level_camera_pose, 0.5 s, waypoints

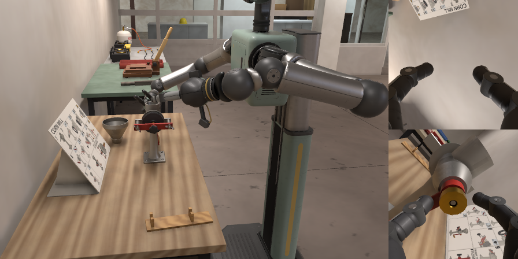R -196 497 1537, 13 -3 -99, -55 -83 -5, 45, tips 0 -33 145, 23 99 132, 0 30 146, -23 100 131. L -80 256 914, -79 29 53, -58 -12 -80, 46, tips 0 32 145, 23 -103 129, 0 -31 146, -23 -103 129. Base. Camera 696, 0 36 93, 100 -1 0
R451624634513497401445417495045t500500500i500500500m500500500r500500500 L480564479421529553442488420046t500500500i500500500m500500500r500500500 B500500500

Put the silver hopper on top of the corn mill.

R451624636513497401445417495044t500501501i500503498r500502499
